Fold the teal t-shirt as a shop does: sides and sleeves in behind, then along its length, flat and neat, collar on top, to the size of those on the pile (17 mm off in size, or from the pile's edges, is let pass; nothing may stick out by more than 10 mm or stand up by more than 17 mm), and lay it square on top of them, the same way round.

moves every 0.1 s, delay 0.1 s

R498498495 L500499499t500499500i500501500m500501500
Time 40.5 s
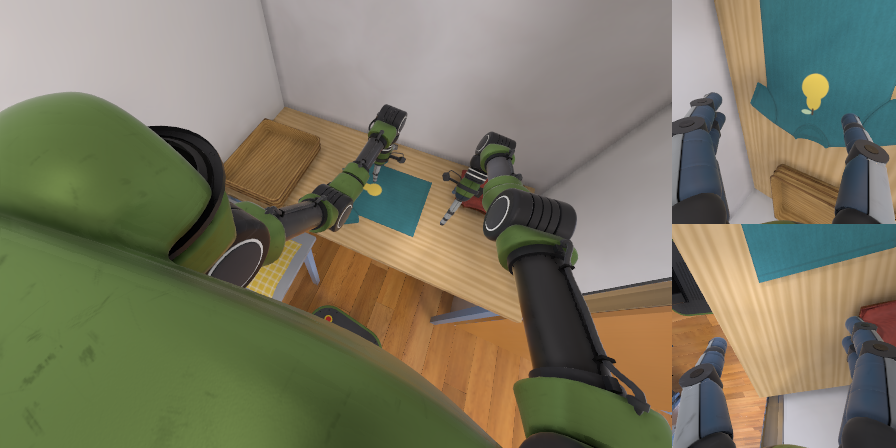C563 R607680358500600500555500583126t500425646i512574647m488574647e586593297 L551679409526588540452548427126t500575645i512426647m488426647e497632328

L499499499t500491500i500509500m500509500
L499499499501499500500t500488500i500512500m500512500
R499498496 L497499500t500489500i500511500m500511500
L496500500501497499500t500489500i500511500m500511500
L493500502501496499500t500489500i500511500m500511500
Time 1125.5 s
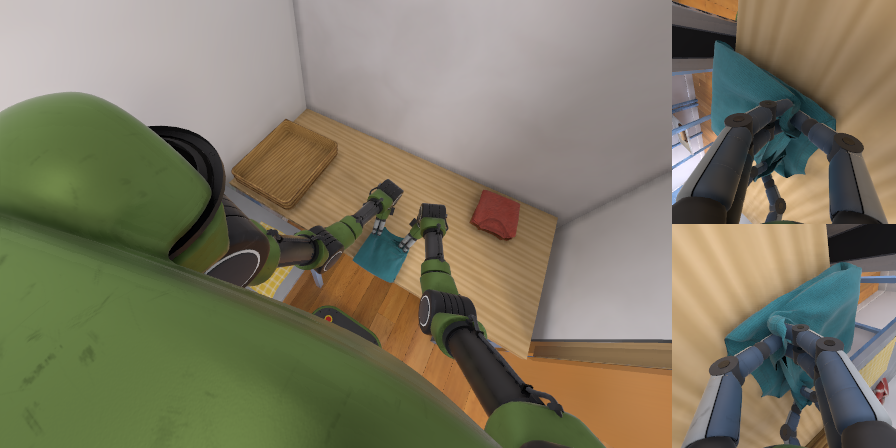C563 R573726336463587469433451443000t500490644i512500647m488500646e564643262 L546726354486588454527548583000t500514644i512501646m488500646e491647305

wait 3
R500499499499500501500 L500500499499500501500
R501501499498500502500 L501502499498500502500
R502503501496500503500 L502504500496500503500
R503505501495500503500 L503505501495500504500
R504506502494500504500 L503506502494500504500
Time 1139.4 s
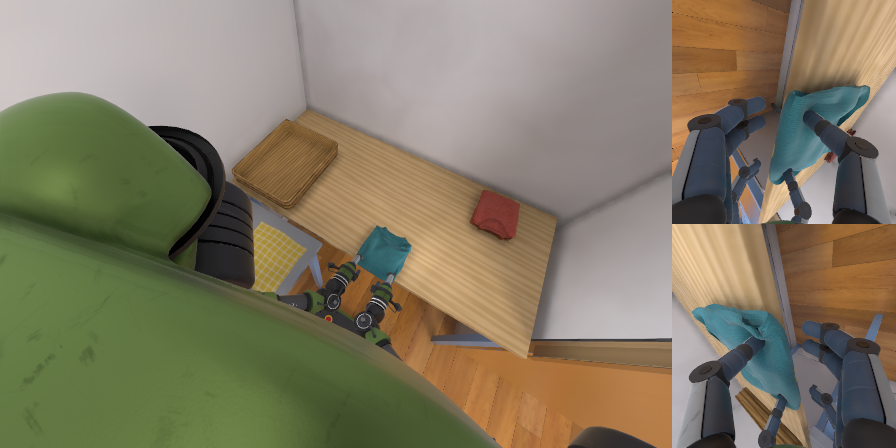C563 R552737305528574561450566443041t500470645i512528646m488528646e562656201 L526737322546574550533434568040t500530645i512472647m488472646e430651270

hold
Rt500502500
R500501500
Rt500505500i500496500m500496500 Lt500496500i500504500m500504500
Ri500495500m500495500 Lt500495500i500505500m500505500
R500502499500501501500t500505500 L500501500t500495500i500505500
Rt500500499i500495500m500495500 Lt500495500i500505500m500505500
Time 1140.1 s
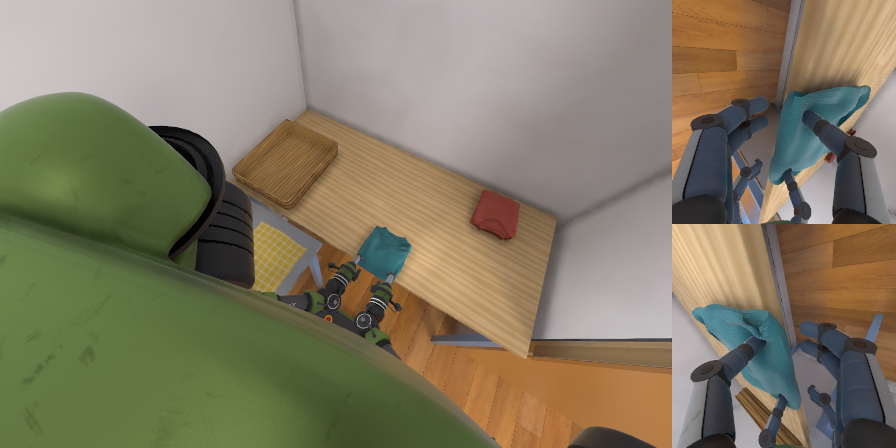C563 R552737305528574561450566444036t500471646i512524646m488525646e562656202 L526737322546574550533434568035t500528646i512475647m488476646e430651270

Rt500499500i500495500m500495500 Lt500494500i500505500m500505500
Ri500495500 Lt500499500i500505500m500505500
R500501500i500495500m500495500 Li500505500m500505500
Rt500501500i500495500m500496500 Li500505500m500505500
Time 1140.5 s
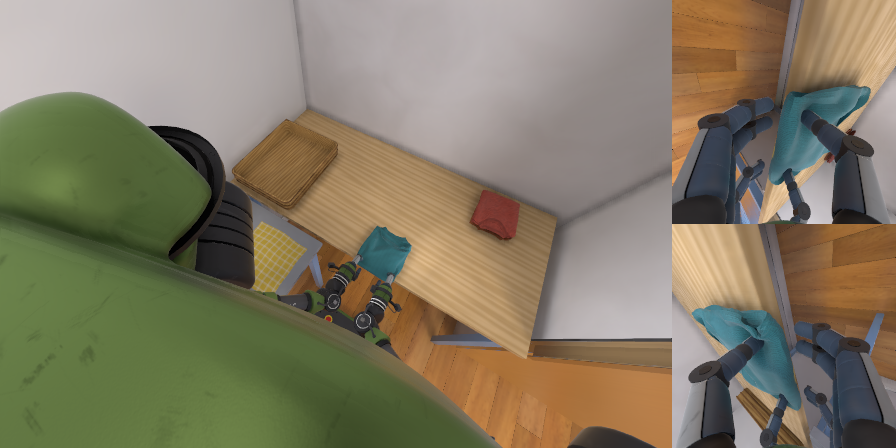C563 R552738305528574561450566444033t500469646i512519646m488520646e562656202 L526737322546574550533434567029t500527646i512481647m488481646e431651270

Ri500495500m500496500 Li500505500m500505500
Ri500495500m500495500 Li500505500m500505500
R501500500t500501500i500495500 L500500500i500505500m500505500
Ri500495500m500495500 Li500505500m500505500
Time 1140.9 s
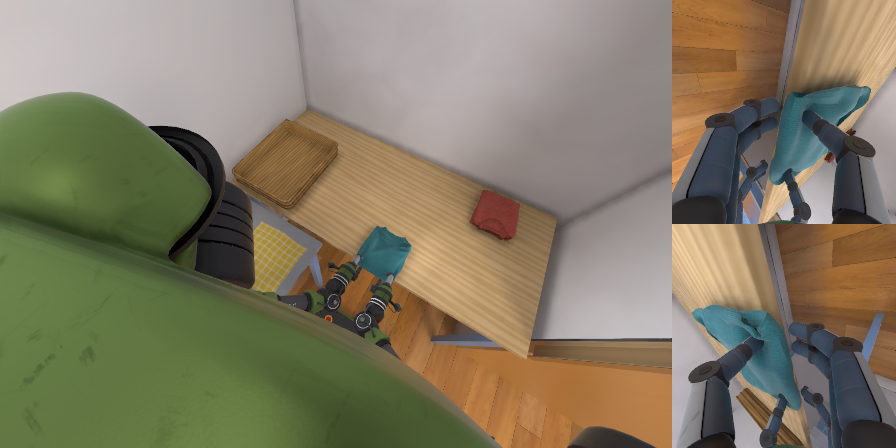C563 R552738305528574561450566444028t500469646i512513647m488515646e562656202 L526737322546574550533434568024t500528646i512487647m488487647e431651270

Ri500495500m500495500 Li500505500m500505500
Ri500495500m500495500 Li500505500m500505500
Ri500495500m500495500 Li500505500m500505500
Ri500495500m500495500 Li500506500m500506500
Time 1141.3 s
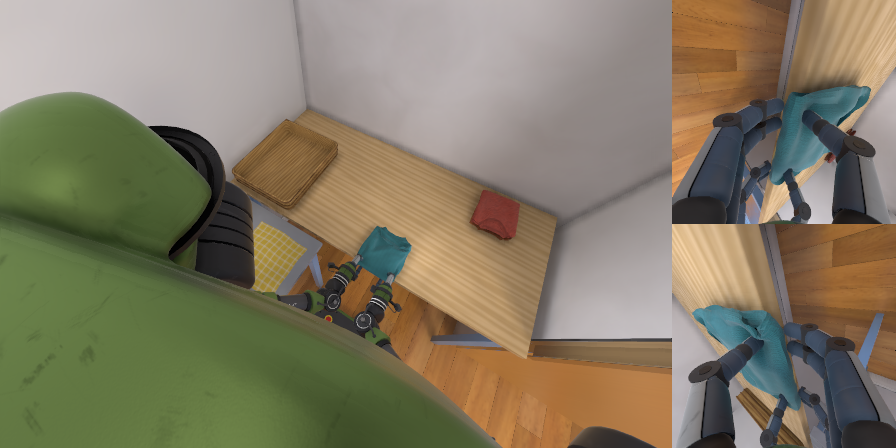C563 R552737305528574561450566444022t500469646i512508647m488509647e562656202 L526737322546574550533434568019t500528646i512492647m488491647e430651270

Ri500495500m500495500 Li500506500m500506500
R500500500i500494500m500495500 Li500506499m500507499
Rm500495500 L501500500t500493498i500504498m500505497
Rt500506499i500496498m500497498 Lt500483495i500510495m500511494
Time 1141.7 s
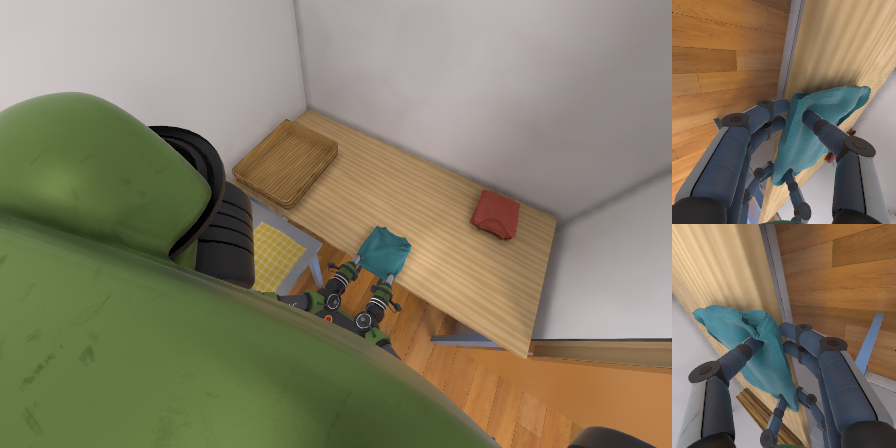C563 R552737305528574561449566444017t500469646i512503647m488504647e562656202 L526737322546574550533434568013t500528646i512498647m488497647e430651270

Rt500516496i500490495m500490495 Lt500475490i500515491m500516491
Rt500524492i500485491m500485492 L500500499t500476491i500514492m500515492
Rt500524491i500485491m500485492 Lt500478491
Rt500523492i500486492m500487493
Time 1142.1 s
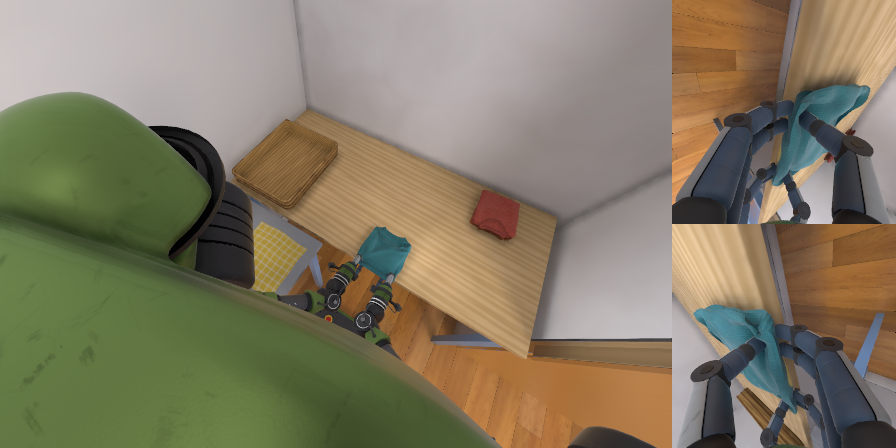C563 R552737305528574561449566444007t500473644i512497644m488498644e562656202 L526737322546574550533434567004t500522644i512503644m488500645e430651270

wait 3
R500502499 L500500500
R500501499 L500499500
R500498499 L500497501
R500495499 L500494501
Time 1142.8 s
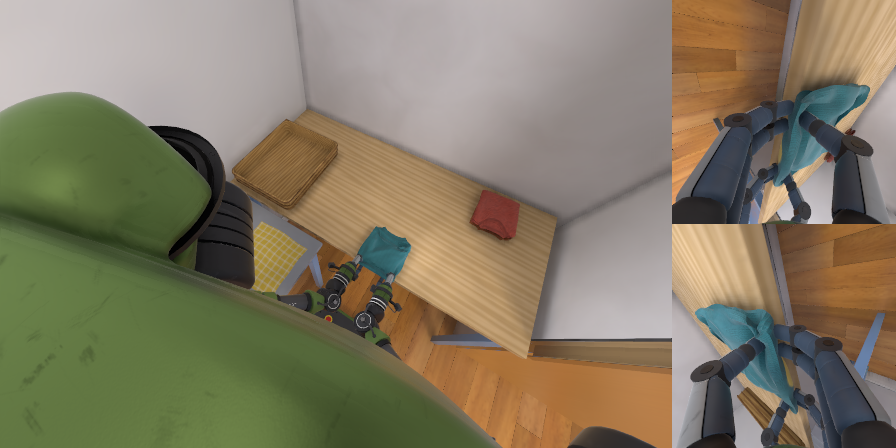C563 R552737305528574562450566444006t500474644i512496644m488497644e562656202 L526737322546574550533434568003t500522644i512503644m488501645e430651270

R501491500499499500500 L501490502
R501487501 L501485502499499500500
R502481501499500500500 L502480503
R502477502499500501500 L503476504498499500500
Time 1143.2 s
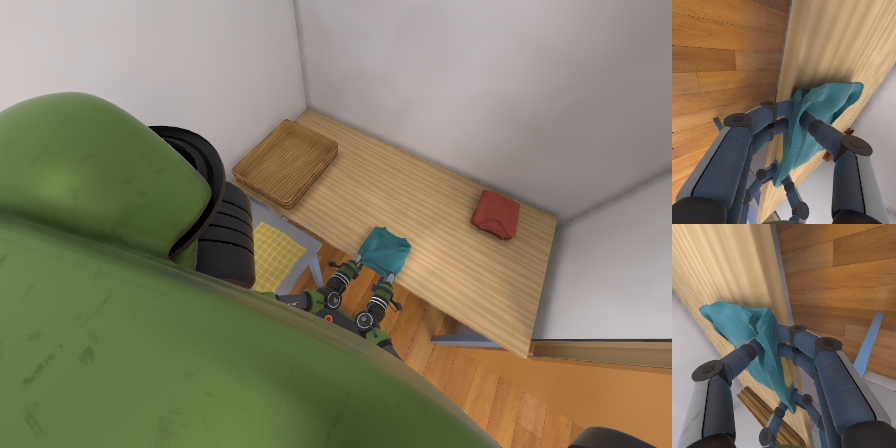C563 R552734305528574561450565443004t500475644i512496644m488497644e563655200 L526734322546574549533434568002t500521644i512503644m488501645e429651269

R502473503499500502500m500488494 L504473505498500501500
R503472504498500503500 L504471505497500501500
R504470505498501503500i500487493 L504470505497500500500
R504470506498501503500 L504470506496499500500
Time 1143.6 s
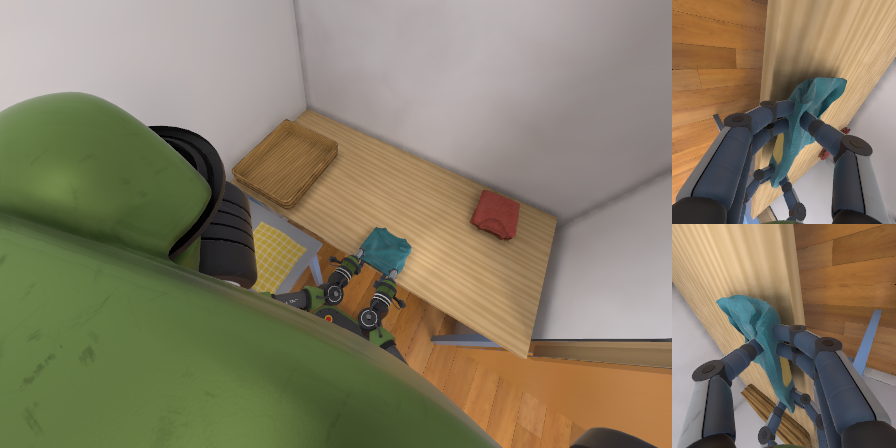C563 R553725306526576560448563442004t500475644i512496644m488497644e565655195 L527725324545576548533437570002t500521644i512503644m488501645e425649266

R504470506498501503500 L504471507496499500500
R504471507498501503500t500522492 L505471507496499501500
R505471508497501504500 L506471508495498501500
R506471509497501505500 L506471509494498502500
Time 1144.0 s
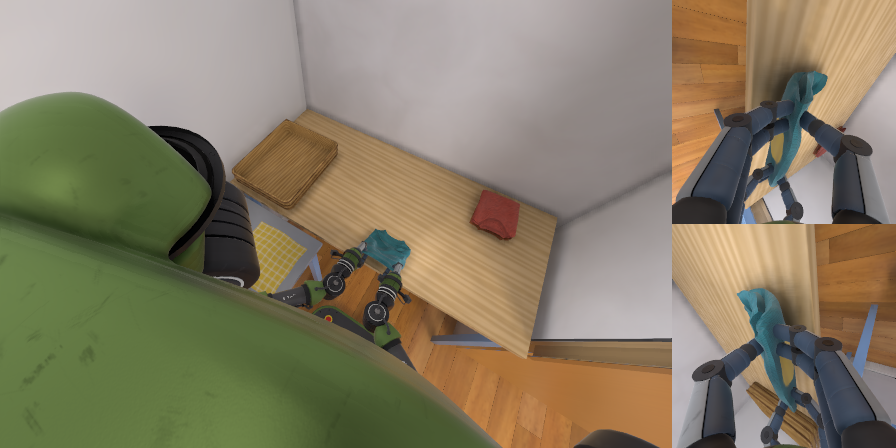C563 R554715309524579557445559441004t500475644i512496644m488497644e565654192 L529715326544578544533440573002t500521644i512502644m488501645e424648262

R507471510496501505500m500488493 L507471510494498502500
R507472511496502505500 L507471510494499502500
R507472511495502505500 L507472511493499502500
R507472511495502505500 L507472511493499503500
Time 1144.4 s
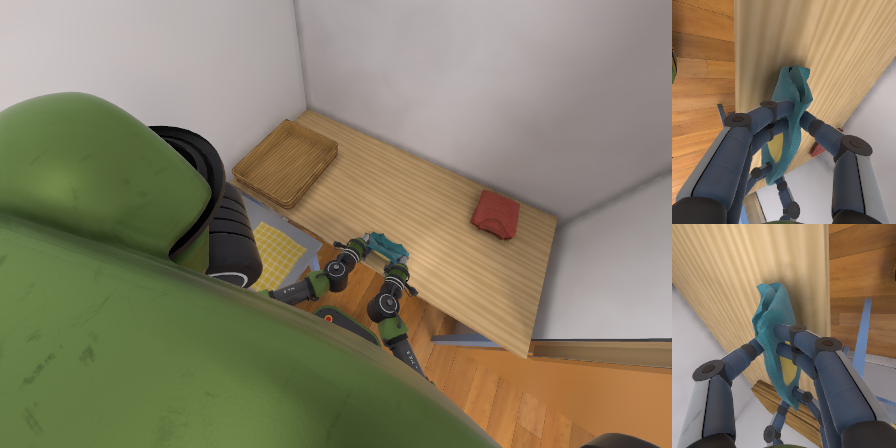C563 R556705312520583553441553439004t500476644i512497644m488497644e562654192 L531705330541582539532447578002t500521644i512502644m488501645e426648260

R507472511495501505500 L508473511493499503500
R507473512495501505500 L508473511494499503500
R508473513495502505500 L508474513493498503500
R509473514494502505500 L509474514493498503500
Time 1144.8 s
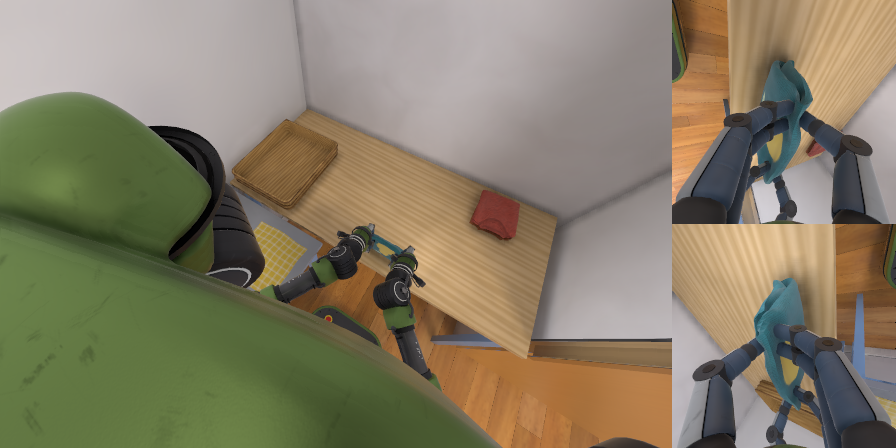C563 R559696316515587547437545437004t500476644i512497645m488497644e559655195 L534695333538587533533454583002t500521644i512502644m488500645e432650259

R510474515494502505500 L510475515492498504500
R510475516493502506500 L511475515492498504500
R510476516493503506500 L511476515492498504500
R510476516493503506500m500487493 L511475515492498504500
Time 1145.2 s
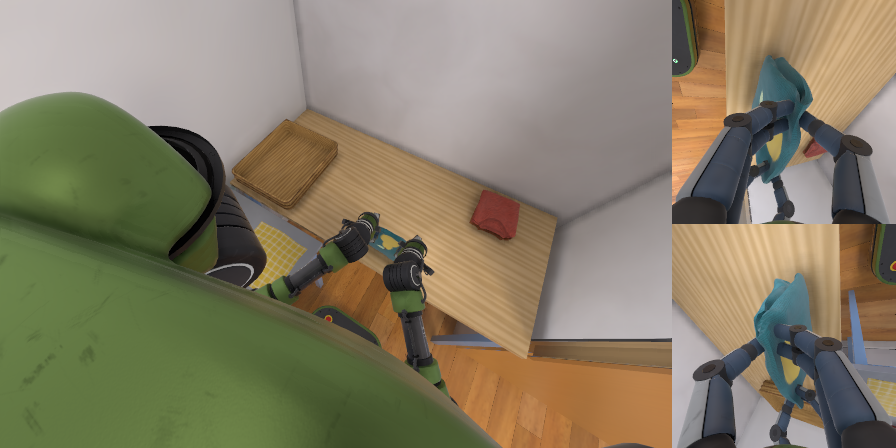C563 R562686322510591539432535436004t500476644i512497645m488497644e555657206 L537686339533591524532465588002t500521644i512502644m488500645e444655263

R510476514493502505500 L510476514492498504500m500514492
R508476513494501504500 L508476513493498504500
R507478510495501504500 L507479510494499504500
R505481508495501503500 L505481508495499503500
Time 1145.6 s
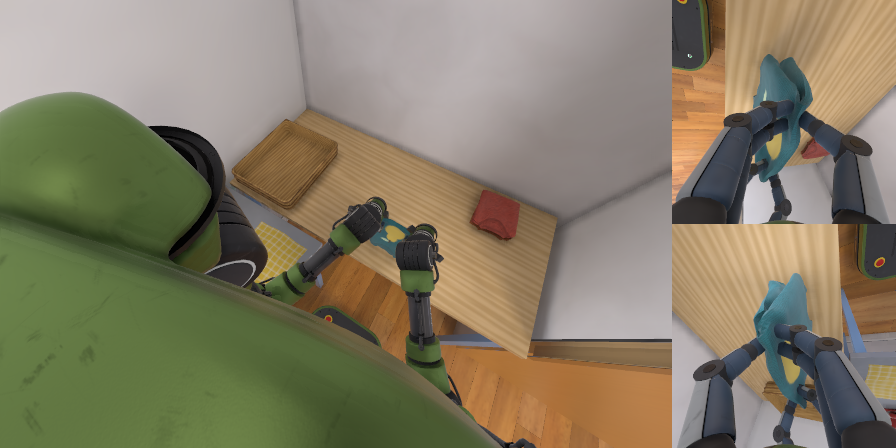C563 R565678327505595532429525435004t500476644i512497645m488498645e554657217 L541678344528595517532475591002t500521644i512502644m488500645e455657270

R504485505m500486492 L504485505496500503500
R502489504497500502500 L503489504
R502493502 L501493502
R501496501 L500496501499500501500
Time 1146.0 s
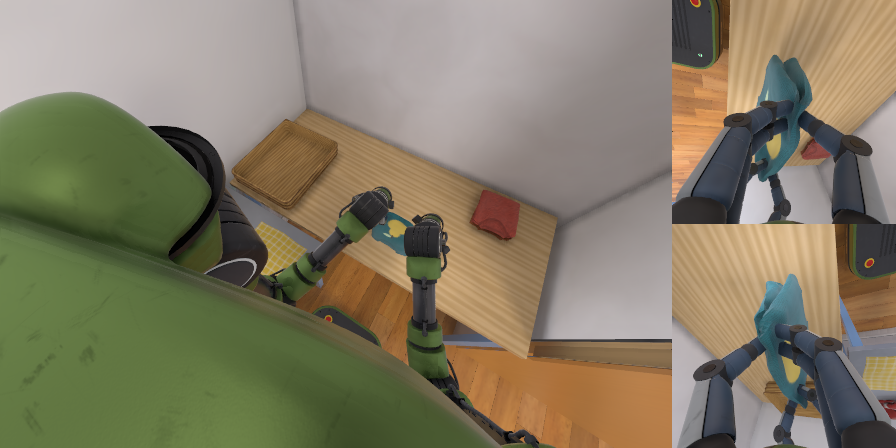C563 R567674329502596527428520434004t500477644i512497645m488498645e554657222 L542673346525596512533480592002t500520644i512502644m488500645e460657274

hold
hold
R500499499 L500499499
hold
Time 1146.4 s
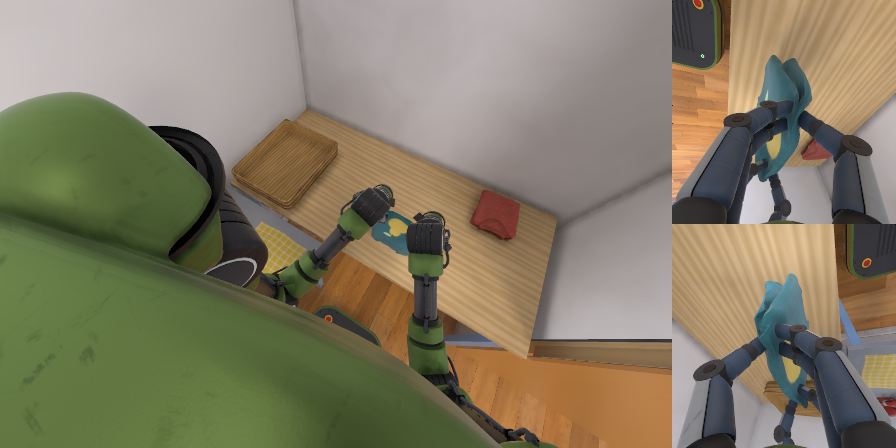C563 R567673329501596527428520434004t500477644i512497645m488498645e554657223 L542673346524596512533481592002t500520644i512502644m488500645e461657275

hold
hold
hold
R499499498
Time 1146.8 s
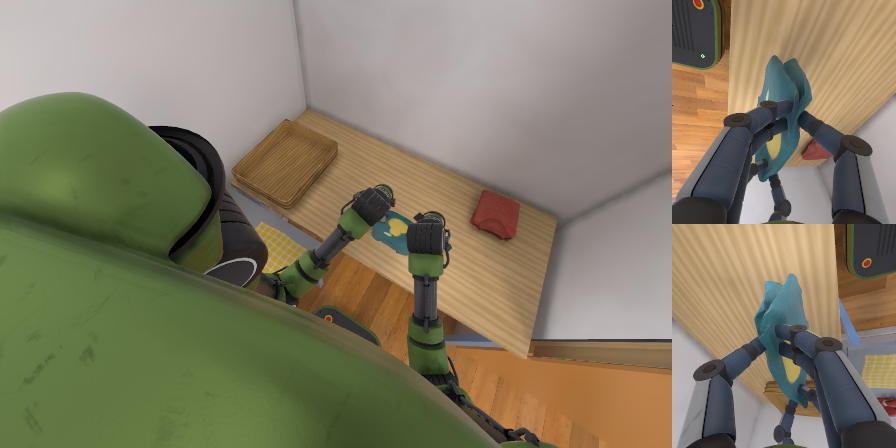C563 R567673329502596527428520434004t500477644i512497645m488498645e554657223 L542673346524596512533481592002t500520644i512502644m488500645e461657275

hold
hold
hold
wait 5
B504496500
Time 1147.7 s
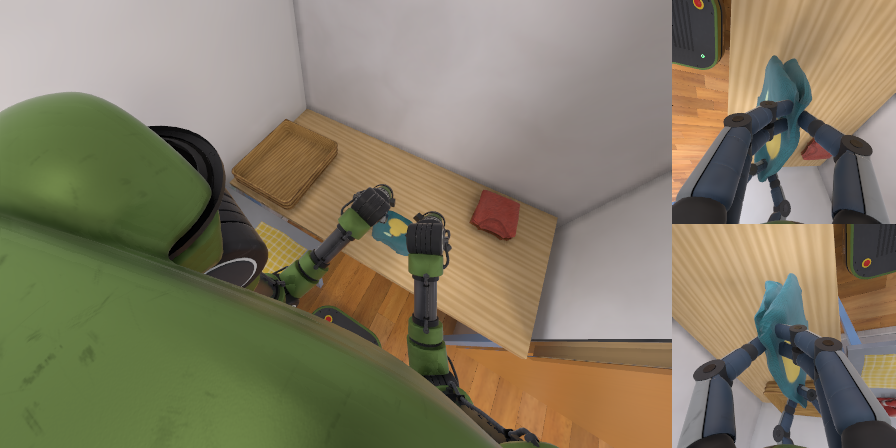C563 R567673329502596527428520434004t500477644i512497645m488498645e554657223 L542673346524596512533481592002t500520644i512502644m488500645e461657275

B511489500
B520482500
B528475500
B535468499
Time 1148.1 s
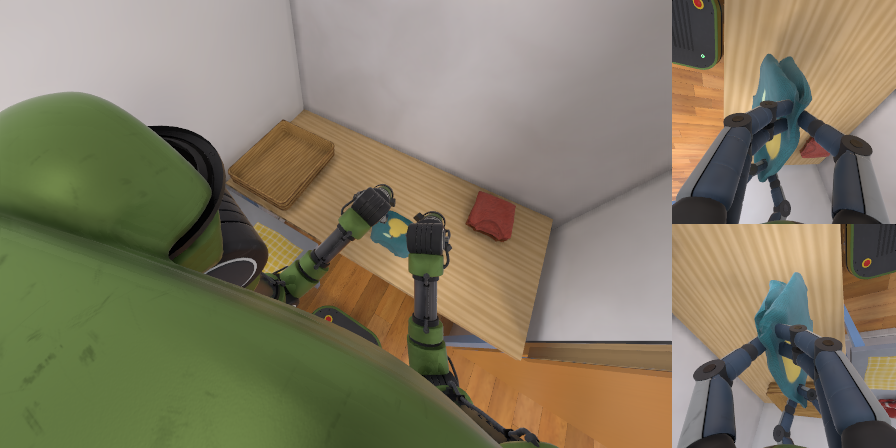C563 R568672329502596527428520434004t500477644i512497645m488498645e555657223 L544672347525596512533480592002t500520644i512502644m488500645e462657275

B541462499
B545459499
B548456500
B550455500
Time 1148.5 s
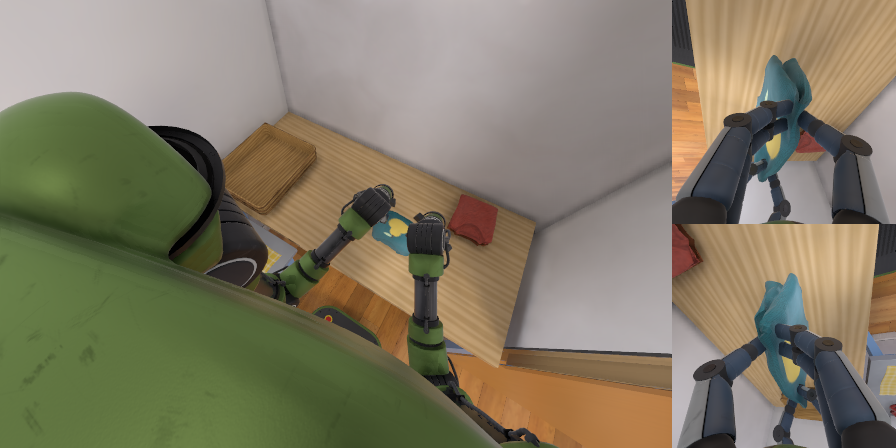C563 R567673329502596527428520434004t500477644i512497645m488498645e551657222 L543673346524596512533481592002t500520644i512502644m488500645e458657274

B550454499
B548456499
B546458499
B542462500
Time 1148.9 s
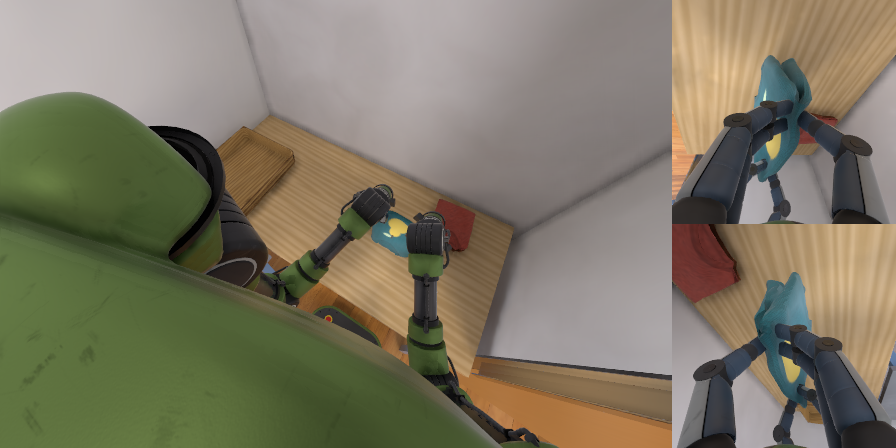C563 R567673329501596527428519434004t500477644i512497645m488498645e550657222 L542673346524596512533481592002t500520644i512502644m488500645e457657274

B537466500
B530472500
B523479499
B515487499
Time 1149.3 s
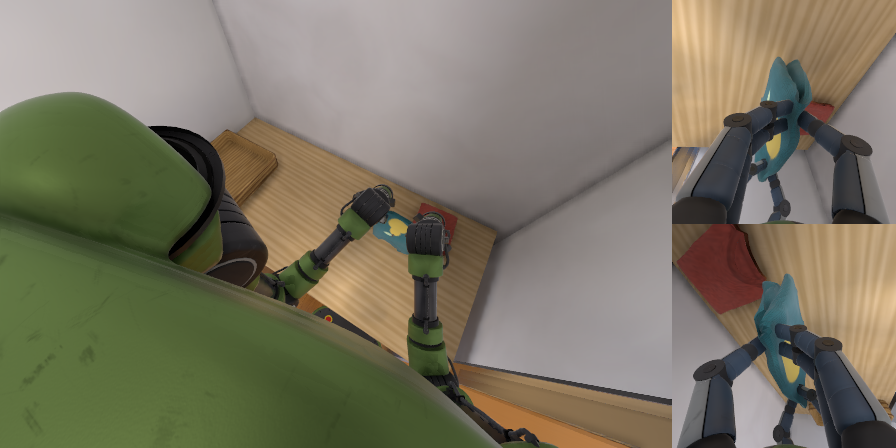C563 R566673328501596527428519434004t500477644i512497645m488498645e551657222 L541673346524596512533481592002t500520644i512502644m488500645e458657274

B507494500
hold
L496499499500500499500
hold
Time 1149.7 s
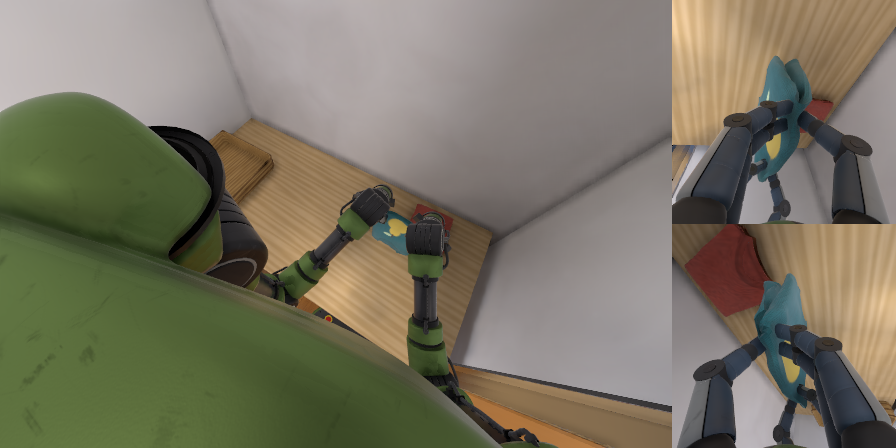C563 R566673329501596527428520434004t500477644i512497645m488498645e553657222 L542672346524596512533481592002t500520644i512502644m488500645e460657274

L501500500
hold
hold
hold
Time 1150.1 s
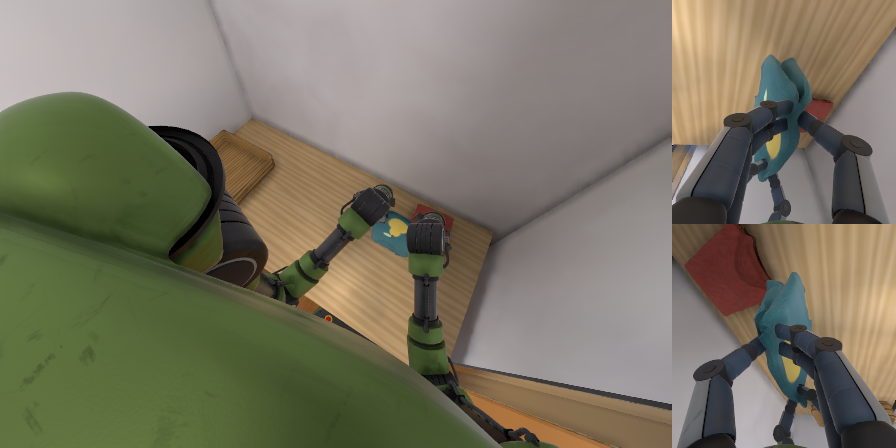C563 R567673329501596527428520434004t500477644i512497645m488498645e554657223 L542673346524596511533481592002t500520644i512502644m488500645e461657275

hold
hold
hold
hold
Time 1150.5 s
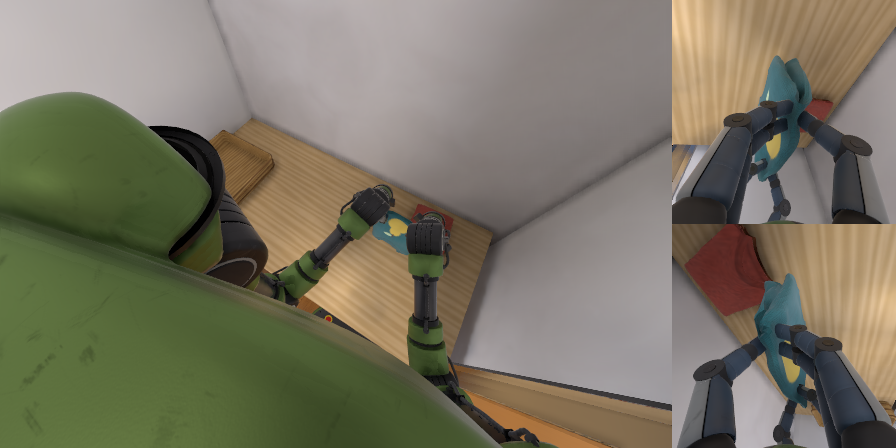C563 R567673329502596527428520434004t500477644i512497645m488498645e554657223 L542672346525596512533480592002t500520644i512502644m488500645e461657275

hold
hold
hold
hold
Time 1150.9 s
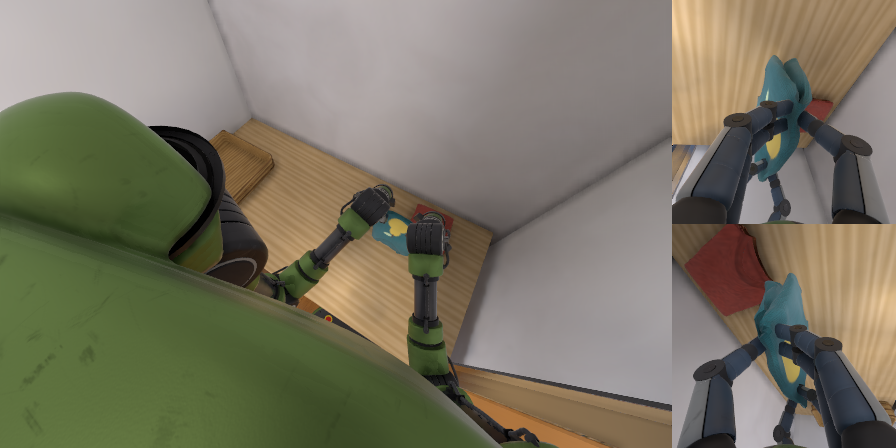C563 R567673329501596527428520434004t500477644i512497645m488498645e554657223 L542673346525596512533481592002t500520644i512502644m488500645e461657274

hold
hold
hold
hold
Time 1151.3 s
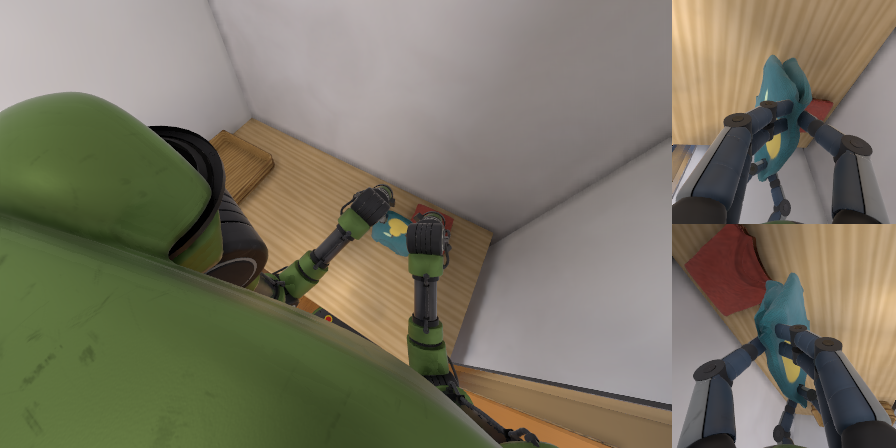C563 R567673329502596527428520434004t500477644i512497645m488498645e554657223 L542672346525596512533481592002t500520644i512502644m488500645e461657275

hold
hold
hold
hold
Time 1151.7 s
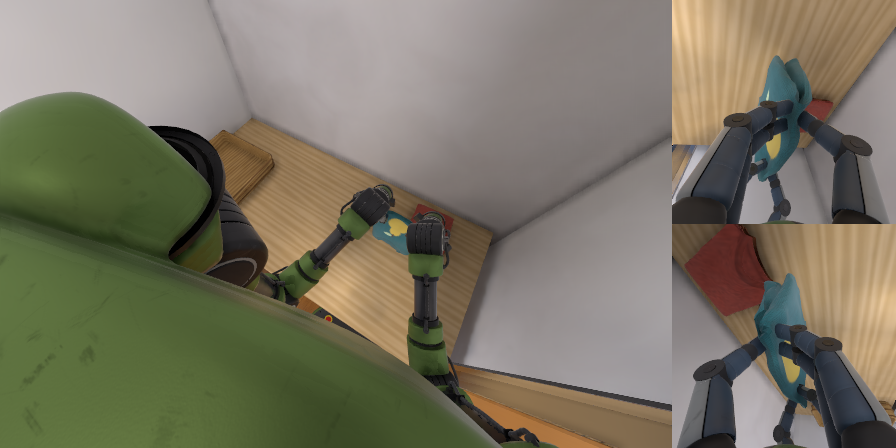C563 R567673329502596527428520434004t500477644i512497645m488498645e554657223 L542673346525596512533481592002t500520644i512502644m488500645e461657275

hold
hold
hold
hold
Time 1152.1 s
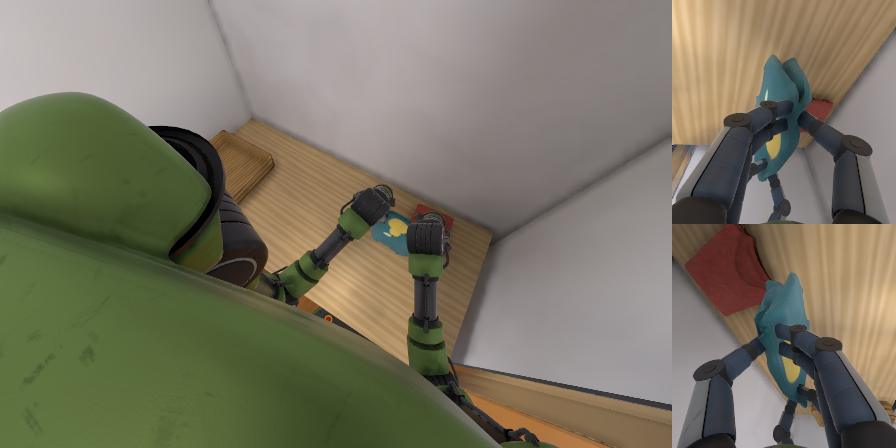C563 R567673329502596527428520434004t500477644i512497645m488498645e554657223 L542673346525596512533481592002t500520644i512502644m488500645e461657275

hold
hold
hold
hold
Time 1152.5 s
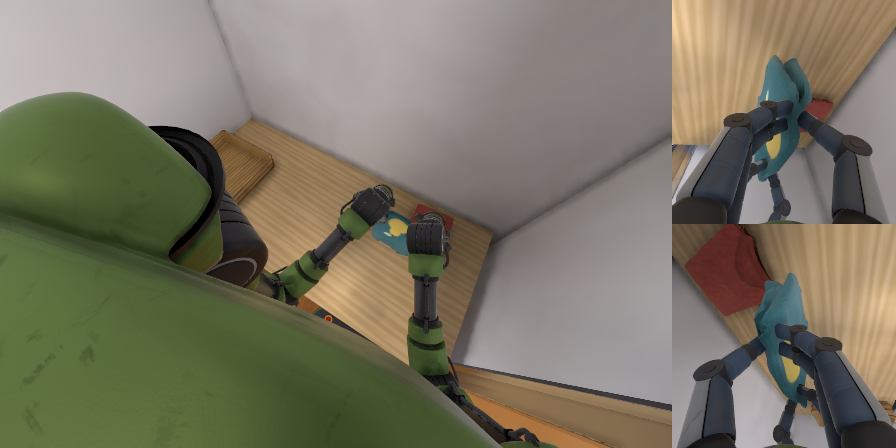C563 R567673329502596527428520434004t500477644i512497645m488498645e554657223 L542673346525596512533481592002t500520644i512502644m488500645e461657275

hold
hold
hold
hold
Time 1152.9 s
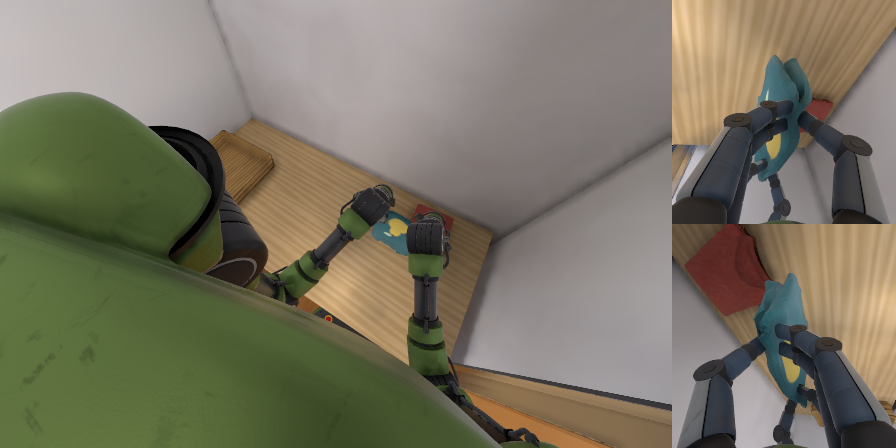C563 R567673329502596527428520434004t500477644i512497645m488498645e554657223 L542673346525596512533481592002t500520644i512502644m488500645e461657275

hold
hold
hold
hold
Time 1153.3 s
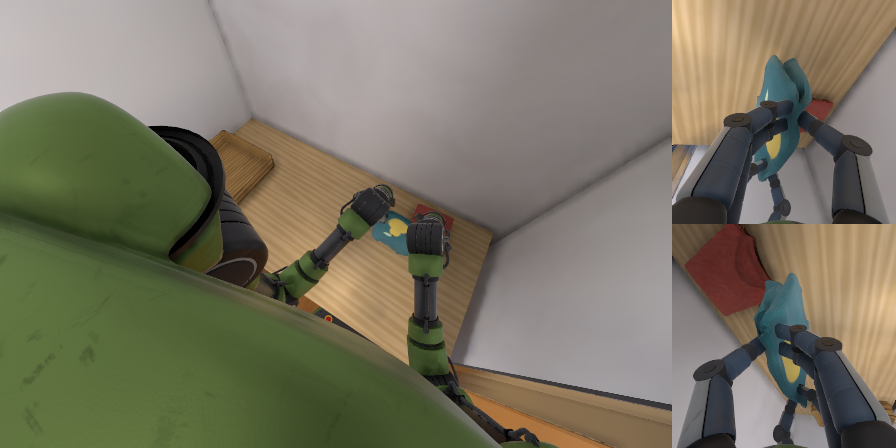C563 R567673329502596527428520434004t500477644i512497645m488498645e554657223 L542673346525596512533481592002t500520644i512502644m488500645e461657275

hold
R501499498 L501499498
R503499497 L503499497
R505500497 L505500496
